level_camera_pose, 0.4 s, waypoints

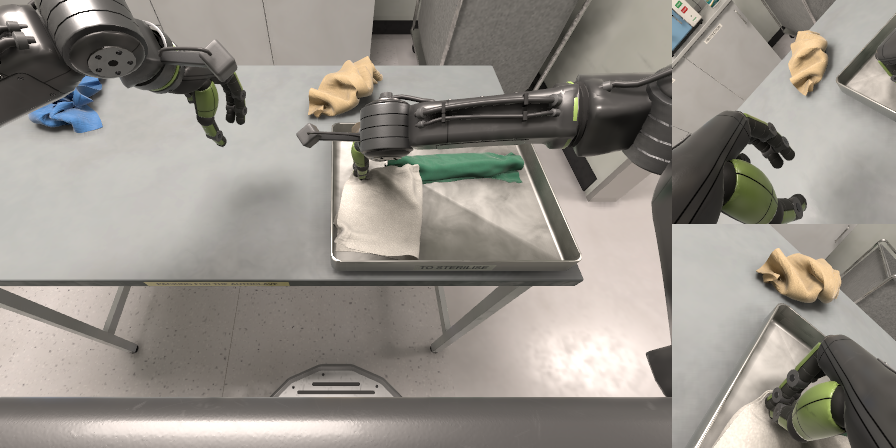R 49 481 422, 0 100 0, 0 0 100, 0, tips 14 38 124, 23 41 122, 7 48 126, -10 43 56, -22 42 51. L -166 345 390, 1 100 0, -26 0 -97, 35, tips 15 -22 125, 24 -72 126, 6 -72 125, -10 -40 66, -22 -39 59. Base. Head 0 58. Camera 1324, 0 85 53, 100 0 0
R512620355500600500500500600000t500500500i500500500m500500500r500500500l500500500 L458586348501600500474500403035t500500500i500500500m500500500r500500500l500500500 B500500500 E500500

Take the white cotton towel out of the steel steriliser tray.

R519604353500600501500499600000t504528488i496495497m497485491 L458586347501600500474500403035r500501500l501499499
